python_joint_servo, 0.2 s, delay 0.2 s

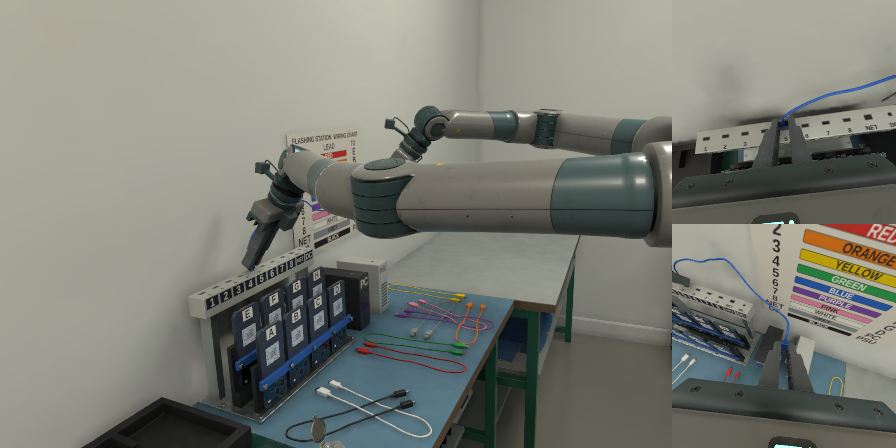R joints 98 47 -90 95 -110 63 -138, 793 -267 343, 63 13 -77, 20 -98 0, 12. L joints 87 10 -81 51 -121 69 -137, 921 89 264, 57 0 -83, 0 -100 0, 16. Torso joints 702. Base. Camera 222 917 566, 49 -85 -21, -87 -49 -5
right.servo_j([1.705, 0.820, -1.572, 1.665, -1.915, 1.108, -2.409])
right.gripper.move(0.012)
left.servo_j([1.524, 0.177, -1.409, 0.892, -2.107, 1.207, -2.383])
left.gripper.move(0.016)
torso.move(0.702)
base.move(0.000, 0.000, 0.000)

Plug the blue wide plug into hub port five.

right.servo_j([1.704, 0.816, -1.572, 1.656, -1.912, 1.107, -2.414])
right.gripper.move(0.000)
left.servo_j([1.501, 0.180, -1.420, 0.898, -2.125, 1.178, -2.368])
left.gripper.move(0.000)
torso.move(0.701)
